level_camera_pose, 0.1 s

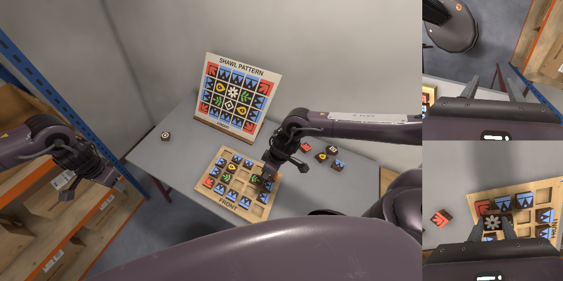R 232 642 304, 0 100 0, -58 0 -81, 39. L -341 574 222, 0 100 0, -94 0 34, 60. Base. Camera 1518, 0 81 58, 100 0 0
R558660326500600500442500419039 L415644305500600500406500534060 B500500500

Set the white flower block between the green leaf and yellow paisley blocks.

R545661328500600500446500416029
